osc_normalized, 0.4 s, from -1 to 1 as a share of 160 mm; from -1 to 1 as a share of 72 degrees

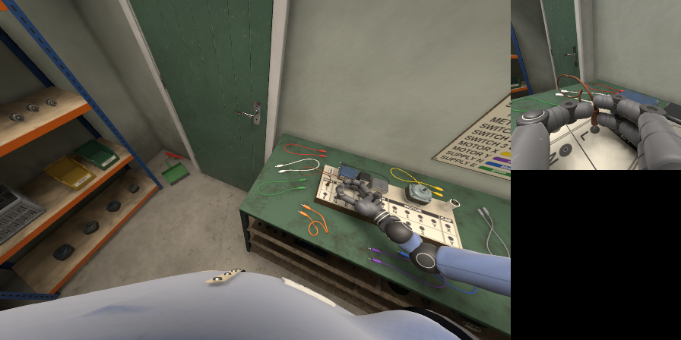R 632 -299 100, 79 59 -13, 59 -81 -8, 1, tips 0 -15 159, 15 5 160, -15 13 161. Base. Camera 128 6 754, 61 12 -79, 19 -98 -1

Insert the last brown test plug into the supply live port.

[0.027, 0.021, -0.048, 0.000, 0.000, 0.000, 1.00, 0.000, 0.000, 0.000, 0.000, 0.000, 0.000, 0.000, 0.000, 0.000, 0.000, 0.000, 0.000]
